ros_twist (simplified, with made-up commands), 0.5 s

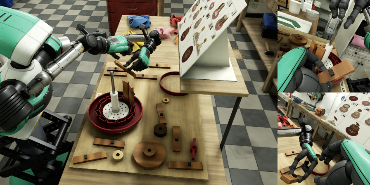R 492 102 289, 14 44 -89, 77 52 38, 34, tips 15 22 125, 24 72 126, 6 71 125, -10 40 66, -21 39 60. L 497 173 165, -78 -34 -52, -33 94 -11, 14, tips 15 -26 125, 15 -65 125, 7 -45 63, -10 -42 56, -22 -42 51. Base. Camera 652 -749 826, -8 75 -66, 99 10 -1

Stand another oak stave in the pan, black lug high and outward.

right_twist: {linear: {x: 0.001, y: 0.021, z: -0.009}, angular: {x: 0.07, y: -0.05, z: -0.07}}
right_gripper: {position: 0.034}
right_thumb: {thumb_x: 0.000, thumb_y: 0.000, thumb_z: 0.000}
right_index: {index_x: 0.000, index_y: 0.000, index_z: 0.000}
right_middle: {middle_x: 0.000, middle_y: 0.000, middle_z: 0.000}
right_ring: {ring_x: 0.000, ring_y: 0.000, ring_z: 0.000}
right_little: {little_x: 0.000, little_y: 0.000, little_z: 0.000}
left_twist: {linear: {x: 0.052, y: -0.056, z: 0.075}, angular: {x: -0.16, y: 0.58, z: 0.23}}
left_gripper: {position: 0.001}
left_thumb: {thumb_x: -0.002, thumb_y: 0.010, thumb_z: 0.004}
left_index: {index_x: -0.002, index_y: -0.009, index_z: 0.005}
left_middle: {middle_x: 0.000, middle_y: 0.000, middle_z: 0.000}
left_ring: {ring_x: 0.000, ring_y: 0.000, ring_z: 0.000}
left_little: {little_x: 0.000, little_y: 0.000, little_z: 0.000}
cmd_vel: {linear: {x: 0.000, y: 0.000}, angular: {z: 0.000}}
